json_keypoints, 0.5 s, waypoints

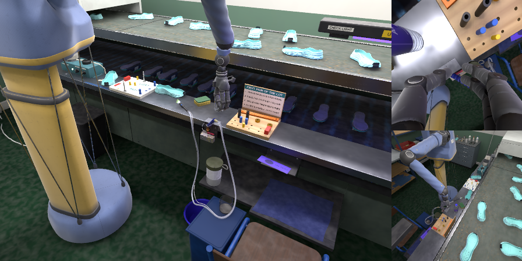R 290 -830 862, -4 -4 -100, -77 -63 5, 20, tips 0 -22 176, 15 21 178, -15 20 178. Base. Camera -1010 -1080 1562, 80 24 -55, 30 -95 1
{"arm": {"points": [294.6, -825.2, 982.1, 305.7, -817.5, 861.2, 274.9, -842.7, 863.3], "thumb": [0.0, -22.1, 176.5], "index": [15.2, 20.6, 178.2], "middle": [-15.2, 20.1, 177.7]}, "base": [0.0, 0.0, 0.000]}

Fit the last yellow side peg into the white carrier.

{"arm": {"points": [260.5, -947.0, 965.4, 271.2, -939.2, 844.5, 242.9, -967.2, 846.8], "thumb": [0.0, -22.2, 176.4], "middle": [-15.2, 19.6, 177.7]}}
